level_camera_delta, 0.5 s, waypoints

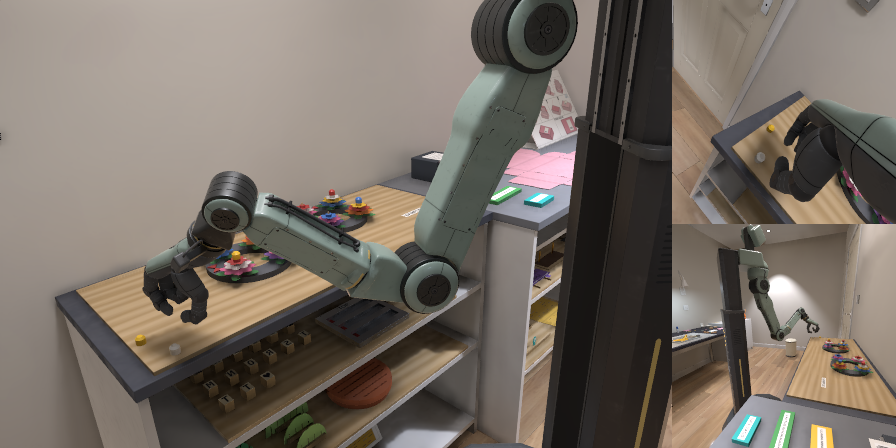R -296 448 743, -6 100 4, -86 -7 50, 11, tips 23 35 129, 23 78 130, 8 53 89, -14 49 79. Base. Camera 514, -2 37 93, 100 6 0

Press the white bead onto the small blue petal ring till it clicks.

R493519489499500501501t500500500i500500500m500500500r500500500 B501500501
